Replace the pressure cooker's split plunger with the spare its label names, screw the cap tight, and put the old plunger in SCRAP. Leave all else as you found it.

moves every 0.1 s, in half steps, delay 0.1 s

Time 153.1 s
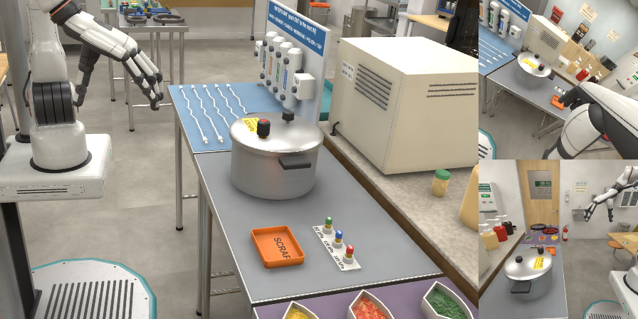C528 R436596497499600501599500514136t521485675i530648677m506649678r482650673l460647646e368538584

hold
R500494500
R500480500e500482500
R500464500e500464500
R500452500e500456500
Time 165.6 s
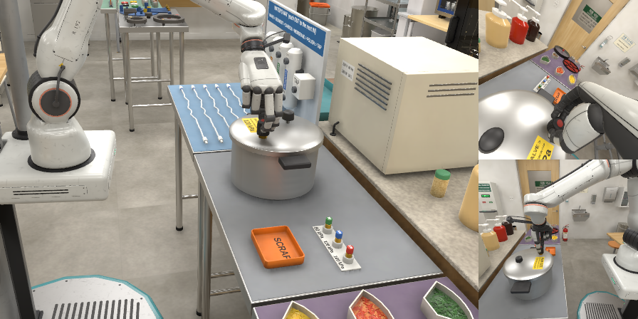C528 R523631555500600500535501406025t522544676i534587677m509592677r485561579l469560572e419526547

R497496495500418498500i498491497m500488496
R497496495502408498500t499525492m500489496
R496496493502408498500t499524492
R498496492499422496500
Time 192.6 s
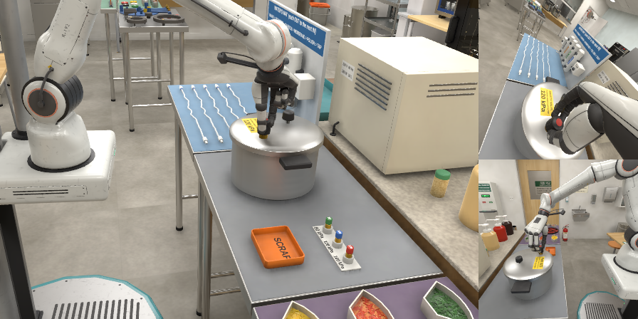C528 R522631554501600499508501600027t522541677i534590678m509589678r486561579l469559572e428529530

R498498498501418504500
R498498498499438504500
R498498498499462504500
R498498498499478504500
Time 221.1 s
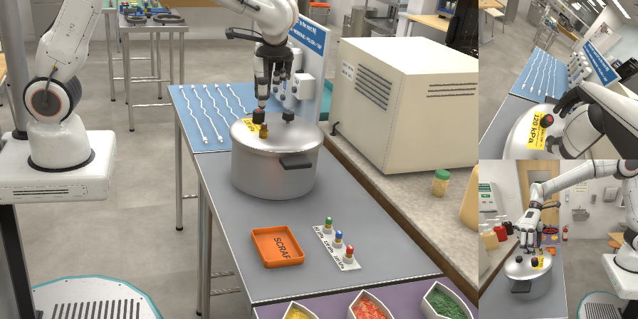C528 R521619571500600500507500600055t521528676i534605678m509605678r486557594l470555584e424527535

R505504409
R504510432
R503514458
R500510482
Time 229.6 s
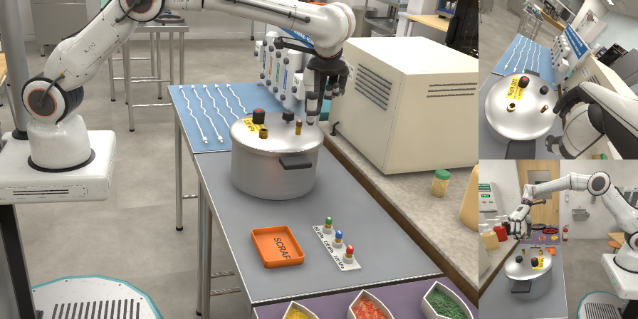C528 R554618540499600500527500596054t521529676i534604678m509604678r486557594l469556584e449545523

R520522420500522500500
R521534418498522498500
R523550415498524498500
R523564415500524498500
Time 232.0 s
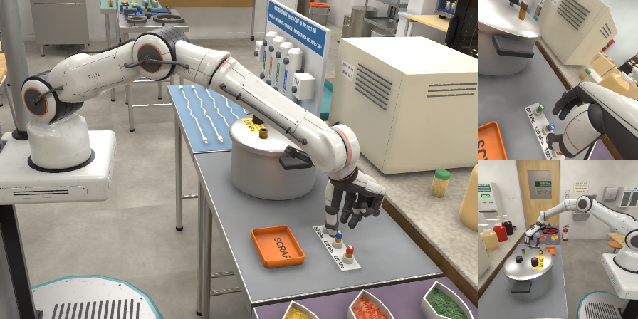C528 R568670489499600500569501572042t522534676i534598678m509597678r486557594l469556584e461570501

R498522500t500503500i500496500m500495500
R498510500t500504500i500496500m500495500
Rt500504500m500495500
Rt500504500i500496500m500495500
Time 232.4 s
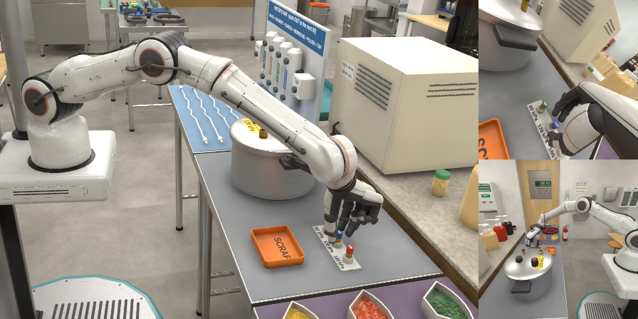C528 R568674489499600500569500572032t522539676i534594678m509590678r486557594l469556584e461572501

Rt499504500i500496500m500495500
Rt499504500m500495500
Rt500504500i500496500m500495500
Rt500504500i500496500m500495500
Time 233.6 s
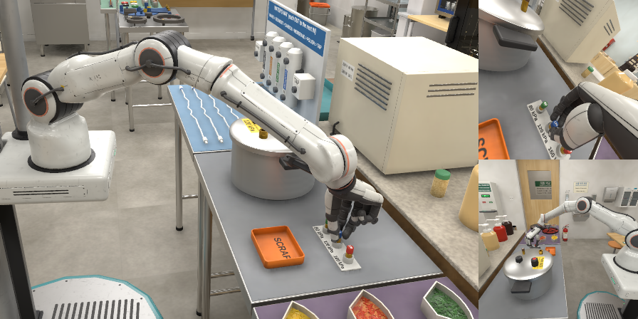C528 R568674489499600500569500572010t521547677i533580678m509577678r486557594l469556584e461571501

Rt500508498i500499499m500498499r500500499l501500499
Rt501509498i499498499m500497499r500500496l501501496
Rt501506499
Rt501505499i499496499m500497499r500500496l501501496
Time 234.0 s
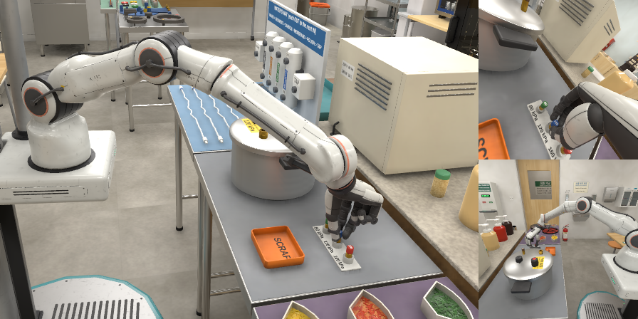C528 R568674489499600500569500572007t521550676i534581678m509576678r486557591l470556582e461571501

Rt501507498i499495498m500496498r500500496l501501497
Rr500501496l501501497
Rt501509498i499494498r500501496l500501497
R498496502r500501496l500501497
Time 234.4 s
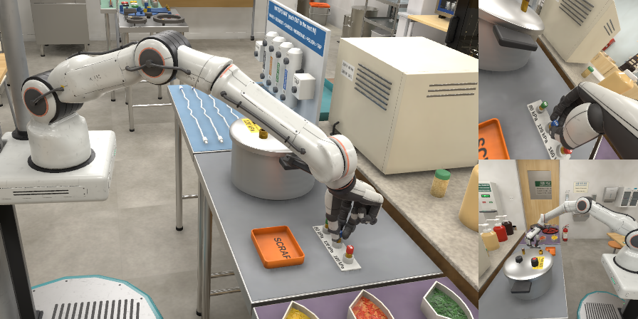C528 R568674489499600500569500572006t521550676i534580678m509575677r486558586l470558577e461571501

Rr500501496l500501497
Rm499496498r500501496l500501497
Rl500501497
Rt501509497r499502498
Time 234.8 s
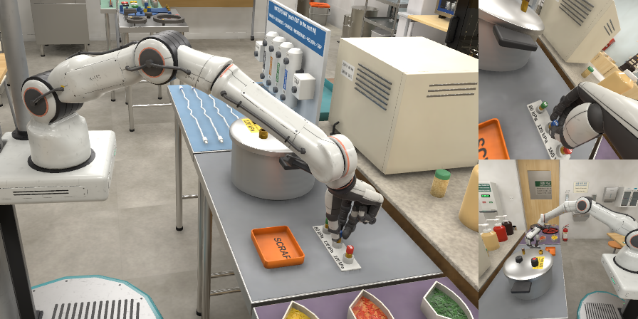C528 R568674489499600500569501572006t521551677i534580678m509574677r486559581l469559573e461571501

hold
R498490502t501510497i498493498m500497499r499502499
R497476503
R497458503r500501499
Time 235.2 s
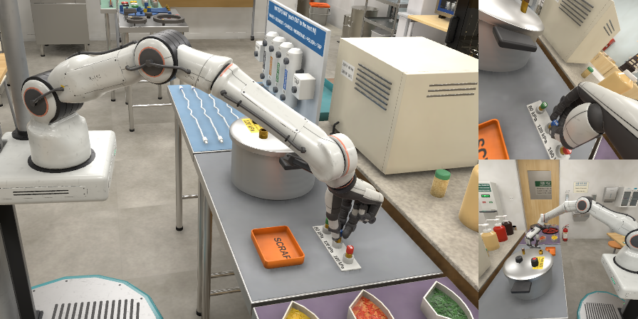C528 R568672490499600500569500572005t521551676i533581678m509573677r485561580l469560572e461570501

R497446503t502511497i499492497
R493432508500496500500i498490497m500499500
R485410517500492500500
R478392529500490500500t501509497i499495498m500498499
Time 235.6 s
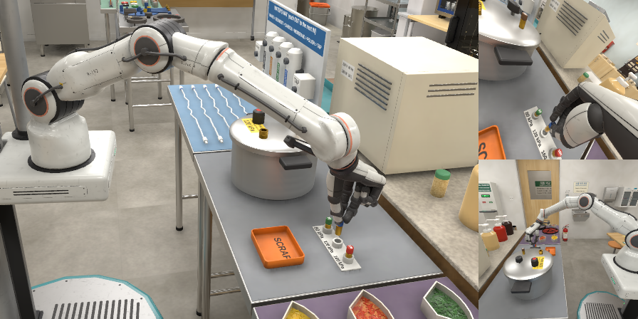C528 R567657491500600500567500574000t522558674i532574676m509572676r486561579l469560572e457563503

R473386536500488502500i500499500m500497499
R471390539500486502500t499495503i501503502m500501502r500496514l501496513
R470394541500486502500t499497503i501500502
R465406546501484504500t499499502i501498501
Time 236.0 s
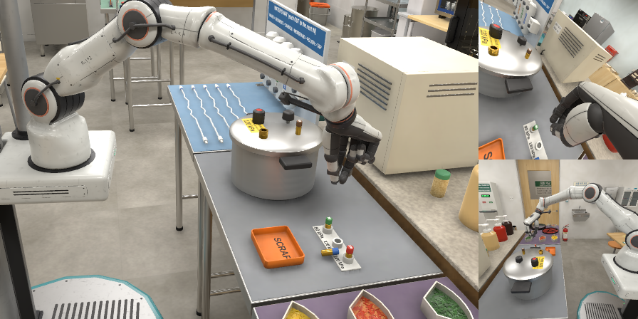C528 R562633499500600500560500580000t521555677i533576678m509573678r486557591l470556582e451551508

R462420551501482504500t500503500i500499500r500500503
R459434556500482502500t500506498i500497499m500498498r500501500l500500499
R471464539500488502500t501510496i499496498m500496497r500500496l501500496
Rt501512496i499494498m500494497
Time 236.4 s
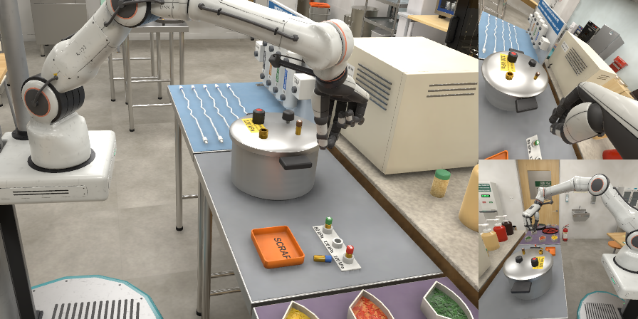C528 R554619509500600499551501586000t522559676i534573678m509572677r486557592l470556583e445544513

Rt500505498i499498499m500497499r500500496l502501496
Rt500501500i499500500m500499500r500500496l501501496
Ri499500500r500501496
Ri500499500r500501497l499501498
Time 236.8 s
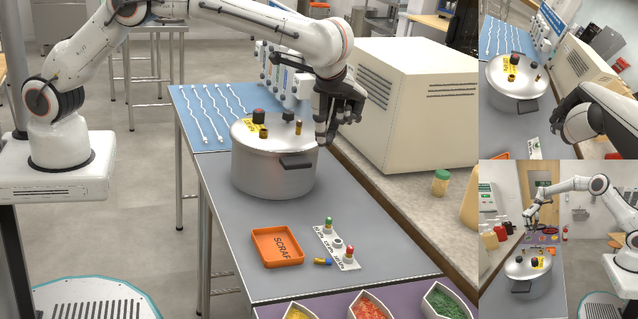C528 R555620509499600500550501586000t521558676i533574678m509572678r486557586l470557578e446544513

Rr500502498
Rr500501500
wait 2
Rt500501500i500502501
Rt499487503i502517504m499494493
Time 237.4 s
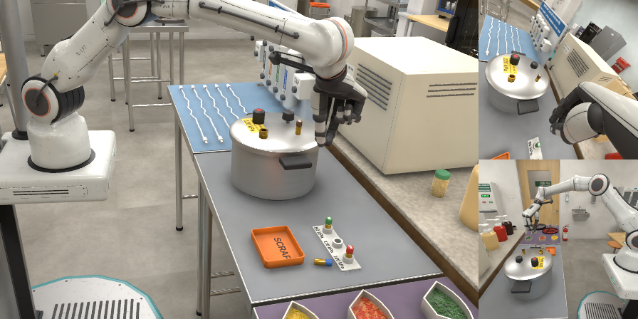C528 R554620509499600500550501586000t521558676i533574678m509572678r486559586l469558577e446544513

Rt500470505i500537505m497482467r500500502l501499502
Rt497445502i492558501m498484445r500500503
Rt501444497i490546497m501498444r499501505l500499502
Rt502464496i493534494m502507465r499501504l500500502
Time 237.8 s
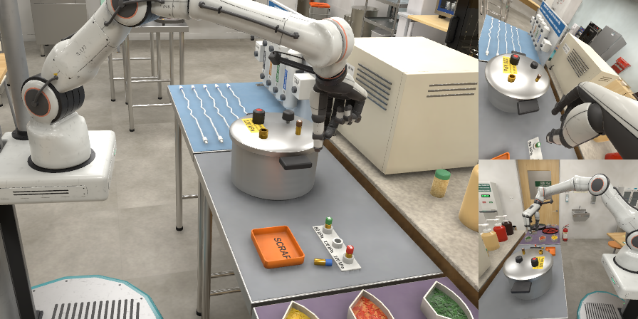C528 R554620509499600500550501586052t520516681i530624683m506554630r486558588l470557579e446544513

Rt502478495i494518495m502506486r500500503l500500502
Rm501502495r500499502l500500502
Rr500499502l500500502
Rr500499502l501500502
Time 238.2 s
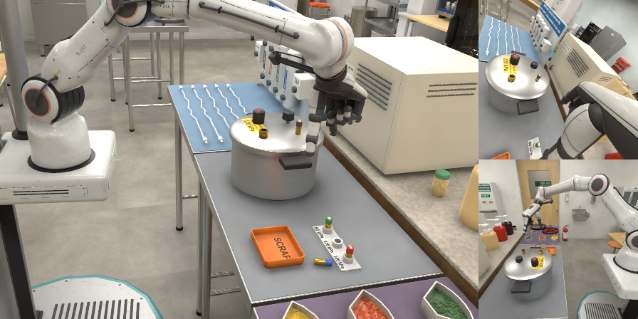C528 R554620509499600500550501586098t522485675i522647677m509561606r486558592l469556582e446544513

Rl501500502
R498498500500502500500t500508502i500497501r500499501l501499502
R499500494500512500500t500514501i500492501
R499504486500524500500t499516501i499488501
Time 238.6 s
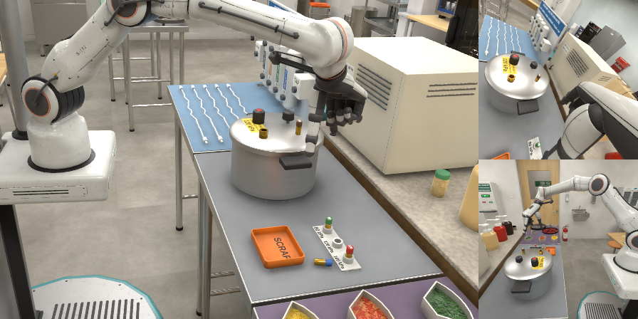C528 R555620509499600500554501584089t522492677i522643678m509561606r486557594l470555584e445544513

R497506478500534498500t499512500i499490500
R497506476500542498500t500512500i500494499
R497506476500544498500t500513500i500493499
R499508476500544498500t500513500i500490500
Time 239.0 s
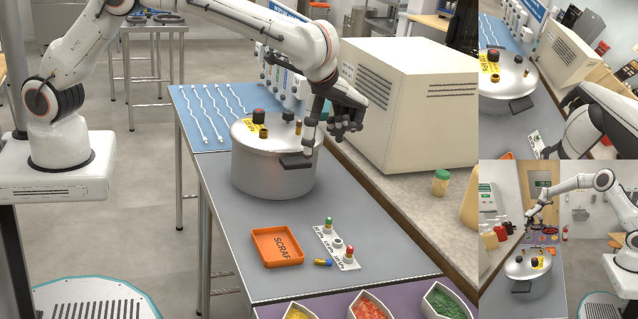C528 R555622504498600500573501568069t521507677i521632678m509561606r486557594l470555585e440539514

R499510478500542498500t500511500i500490500
R499510478498542498500t500509496i500489500
R499510478498544498500t500509489i500489498
R499510478500544498500t501509484i500489492
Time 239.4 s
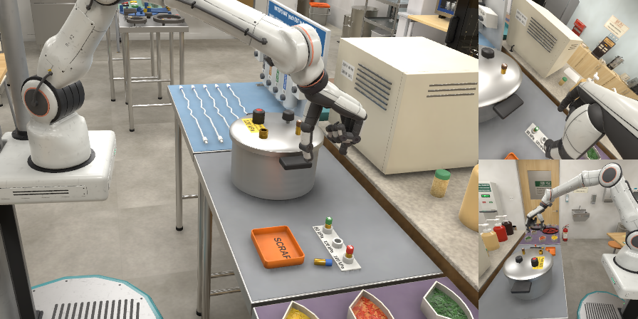C528 R555625498499600501593501536044t522524672i521615678m509561606r486557594l470555585e433534516

R497512478500542498500t500505488i501488482
R499514478498544500500t501504490i502489481
R499516478498544500500t501508493i502490487
R499516478498544498500t502511495i500502501
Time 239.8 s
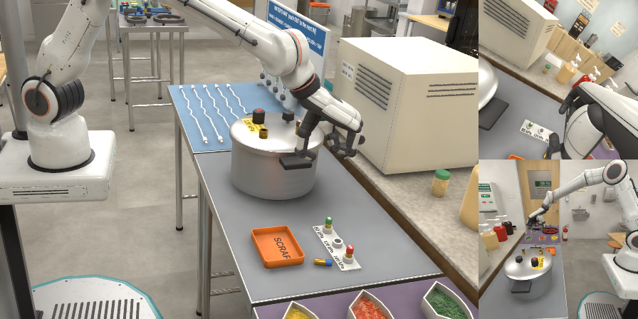C528 R555628493499600502600501504027t523532657i523599657m509561606r486557594l470555585e430532518

R497516478498542498500t501511497i499502504m500500499r500500498l500500499
R500518480498542500500t499496501i500498499m500501500r500500499l501500500
R500520480498544500500t500497500i502491496
R499522478496544501500t500498500i499502501r500500501l500500501
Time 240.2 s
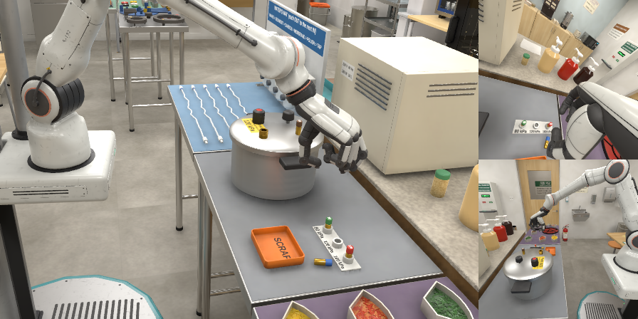C528 R555633488499600502596502471023t523536655i524597657m509562605r486557593l470555584e430531520

R498522480496542501500t501509498i500500498m500500498r500500499l500500499
R498524480498542500500t501504500i501496499m500499500r500500501l500500501
R500526480498544500500t500500499i501492497m500499500r500500499l501500500
R500528480498544500500t500500499i501492498m500500497r500501497l501501497
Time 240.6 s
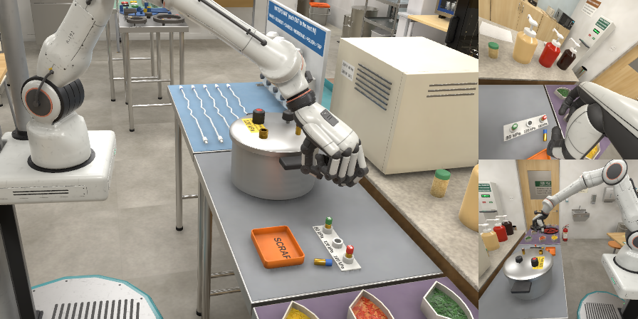C528 R555638483499600502581502441016t524541654i524594657m509561605r486557594l470555585e433533521

R500532480496544501500t500498501i500499500m500500501r500501500l501500500
R500532480496544501500t500499501i500499500m500500501r500500501l500500501
R500536482498542500500t500500501i499502501
R498540482498542500500i500501500
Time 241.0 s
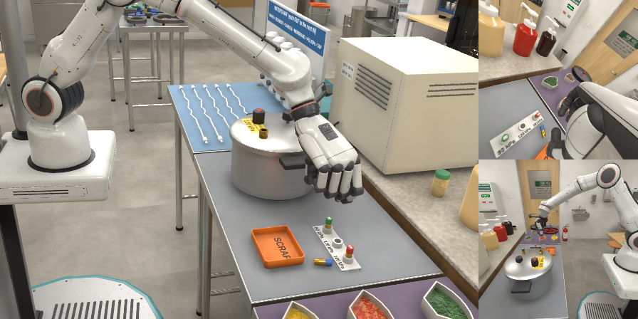C528 R556646479500600502557502418016t524539655i524592656m509561605r486557593l470556584e440538522

R498544482498544500500
R499546484498544500500
R499552486498544500500
R499556486498544502500
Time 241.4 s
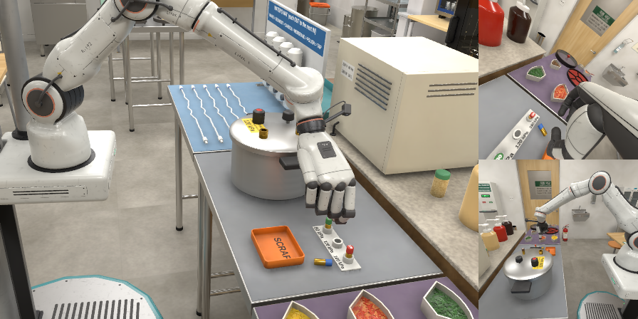C528 R556655475501600502531501405015t524540655i524593656m509561605r486557593l470556584e447543522

R499564486498542502500
R499564488498540500500
R498560492500534500500
R499550496500524500500
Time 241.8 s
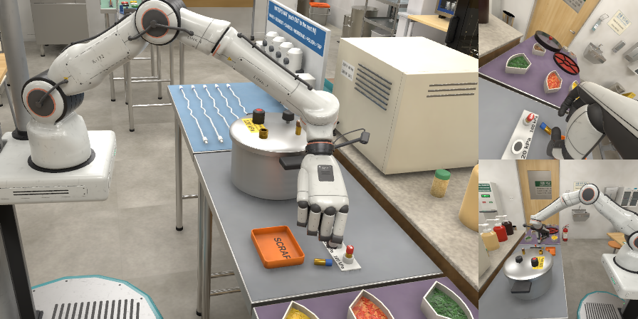C528 R556670472500600501497501400015t524540655i524593656m509561605r486557593l470556584e460559521

R498528498500514500500
R498508500
hold
hold
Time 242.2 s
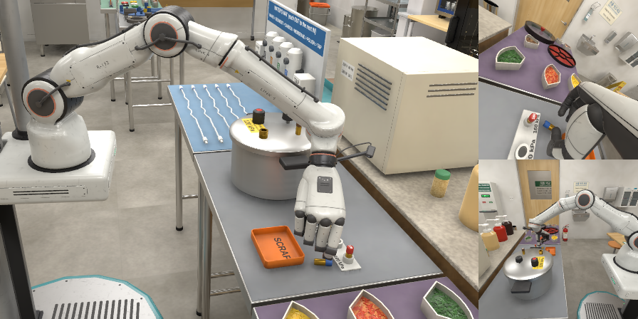C528 R556674472500600501491501400015t524540655i524593656m509561605r486557593l470556584e462562521

hold
hold
R498498498
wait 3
R500516498
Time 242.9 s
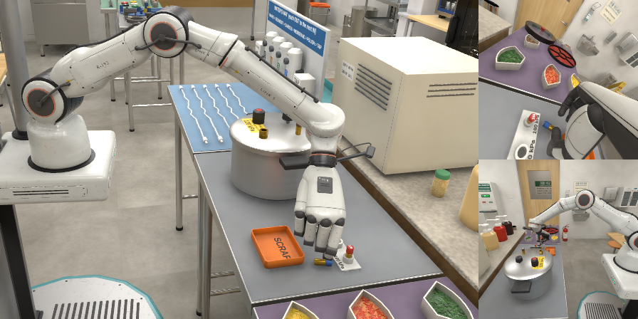C528 R556674472500600501491501400015t524540655i524593656m509561605r486557593l470556584e462562520

R499536494
R497542497
R498534498
R498524500
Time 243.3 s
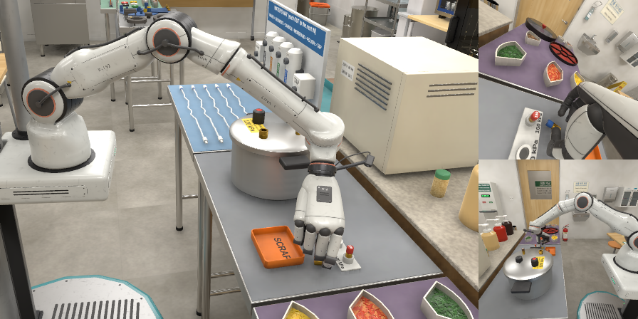C528 R556681471500600501491501400015t524540655i524593656m509561605r486557593l470556584e465567520

R498518500
R498514500
R498514500
hold
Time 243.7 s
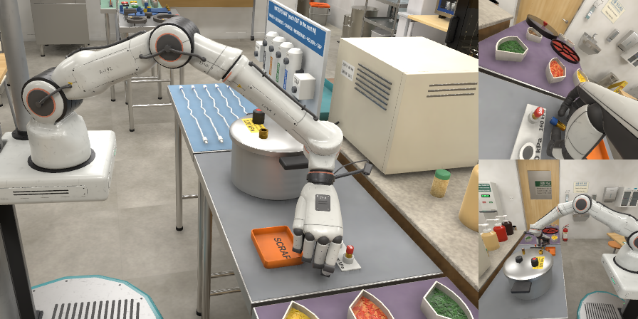C528 R556686471500600501491501400015t524540655i524593656m509561605r486557593l470556584e466569520

hold
hold
Rt500505500i500496501
hold
Ri500496501
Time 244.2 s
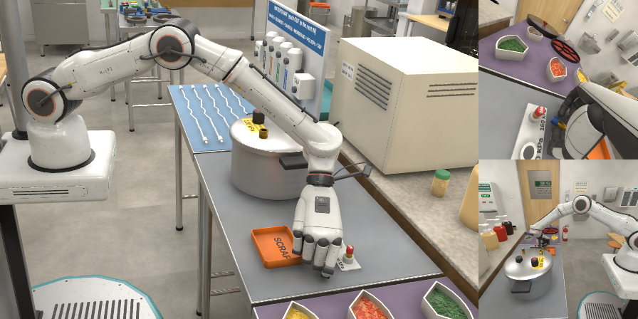C528 R556686471501600501491501400010t524544655i525590656m509561605r486557593l470556584e466569520

Rt500502500i500495500
Rt500502500
Rt500502500i500495500
Rt500503500i500496501
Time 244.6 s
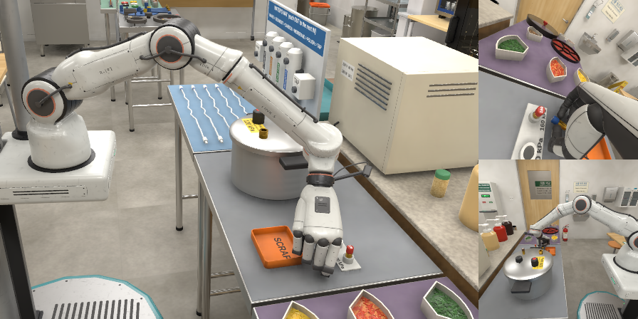C528 R556686471500600501491501400006t524546655i525585656m509561605r486557593l470556584e466569520

R498500500t500504500i500496501
Rt500504500i500495501
Rt500500499i500499499
Rt501502498i501497498m500501497r500500497l500500497
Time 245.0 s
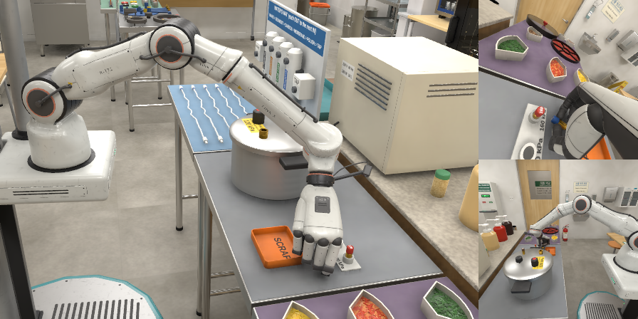C528 R556686471501600501491501400002t524548655i526582657m509561605r486557593l470556584e466569519

Rm500500495r500500496l501501496
Rt501504498i501497499r500500496
Rm500500495r500500496l501501496
Rm500500496r500500496
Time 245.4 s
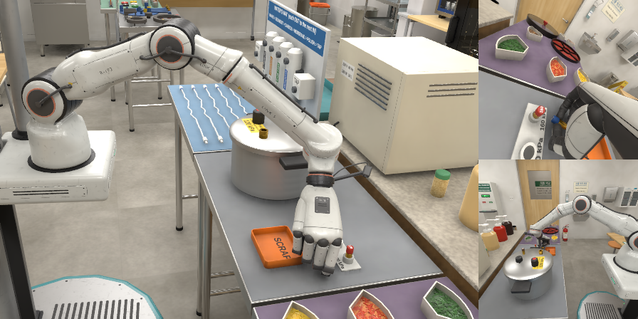C528 R556687471500600501491501400002t524549654i526582656m509561600r486557589l470557581e466569519

Rt500503499m500500496r500501496l500501497
Ri500497499m500500496r500501496l500501497
Rt500502500i499498500m500501497
Ri500498500m500501499r499502499l500500499
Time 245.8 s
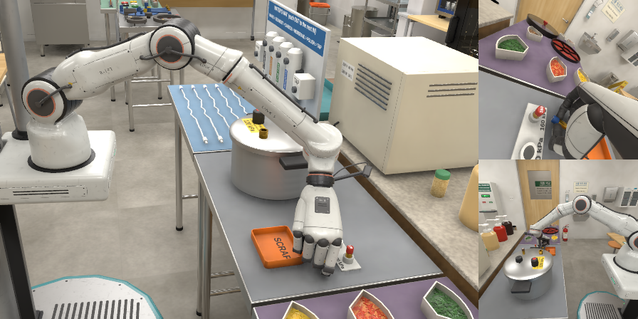C528 R556686471500600501491501400002t524549654i526581656m509562594r486558584l470558576e466569519

Rm500500501r499501501l500500501
Rm500500502
Rl501499501
Rt501503499
Rt501504498i500497499l501500500
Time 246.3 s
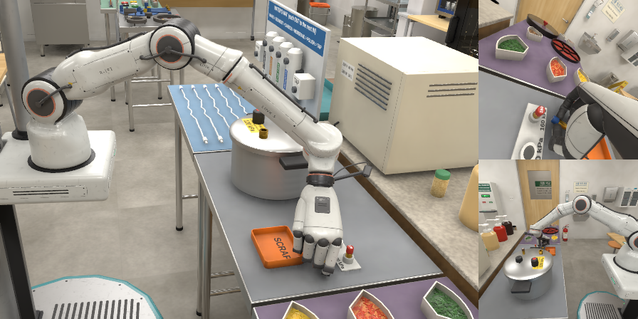C528 R556686471500600501491501400002t524548655i526581656m509562595r486559585l469557577e466569520

Rm500500498r500501498l500501499
Rl500501498
Rm500501497r500501497
R498496500
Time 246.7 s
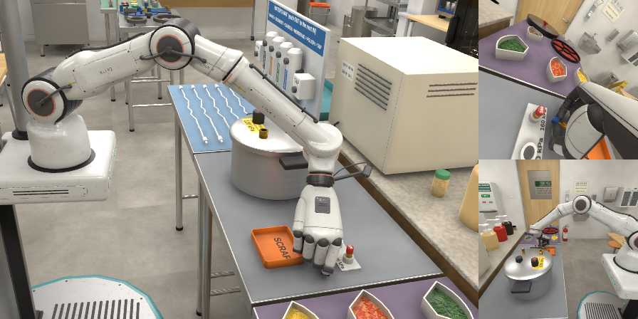C528 R556686471500600501491501400002t524549654i526581656m509563593r486559583l469558575e466569519

R498488500l501500499
R498480500t500503499
R498478500t500502499i500498499m500499501r500500501l501500501
R498478500t500502500m500499503r500500502l501499502
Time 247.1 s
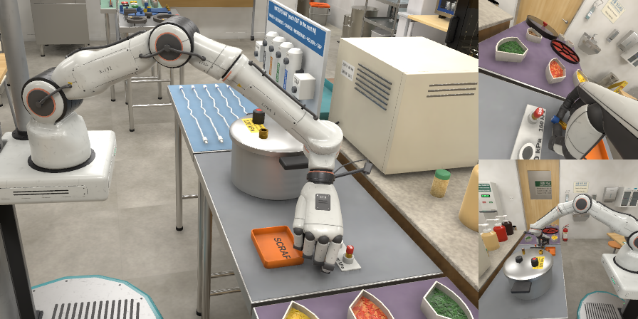C528 R556683471501600501491501400002t524549654i526582656m509563592r486560582l469558575e465567520

R498480500r500499503
R498478500m500500503l500499502
R498480500
R498484500
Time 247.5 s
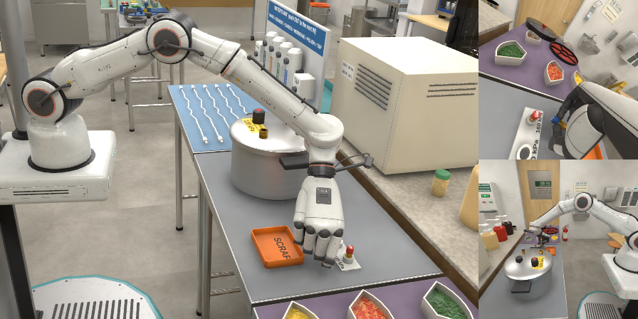C528 R556679471501600501491501400002t524548655i526582657m509562596r486559585l469557577e464565520

R498492500
hold
hold
R498478500
R497454503
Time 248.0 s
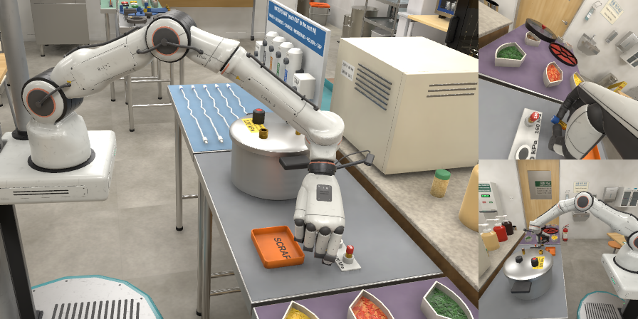C528 R556678471500600501491501400002t524548655i526582657m509562596r486559585l469557577e463564520

R491428508500504500500
R487416515500508500500
R483410526500512500500
R476414534500516502500
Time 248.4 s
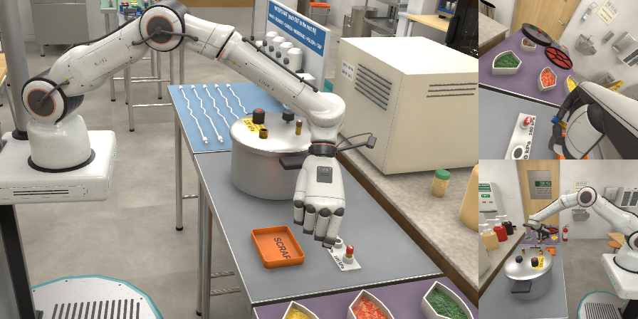C528 R554663473501600501487501401002t524549655i526582657m509562596r486559585l469557577e458555522

R470420541500520502500t501503499i501497499
R467426548500522502500i501496499m500500499
R464430553500524502500t501504498r500501499l501501499
R462432553500526502500i500496498m500500497r500501498l501501498
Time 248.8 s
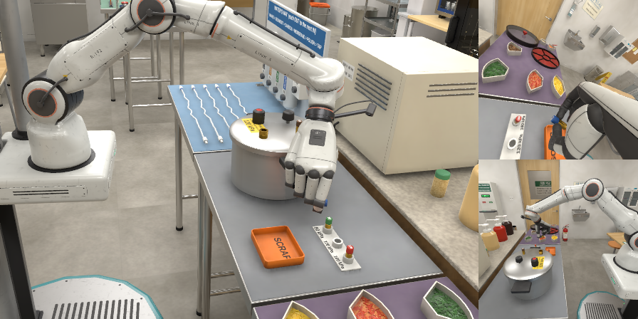C528 R548646482502600500472501404002t525549655i526581657m509562596r486559585l469557577e453548527

R461436559500526502500i500496498m500501497r500501497
R461440566503528503500l500501498
R462450569503528503500
R463460575502528502500
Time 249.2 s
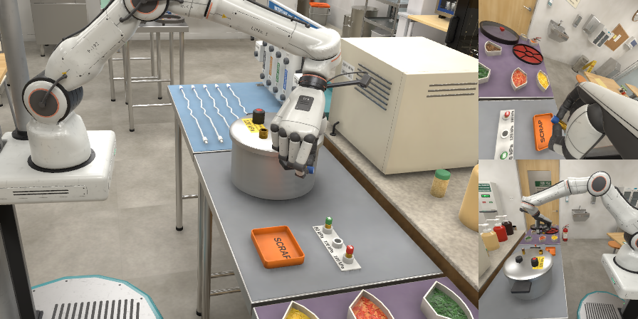C528 R540632495502600500453501412002t525549655i526581657m510563593r486560582l469558575e449544532

R462468580500528502500
R463474584501530504500
R465480585503530503500
R467486585502528502500
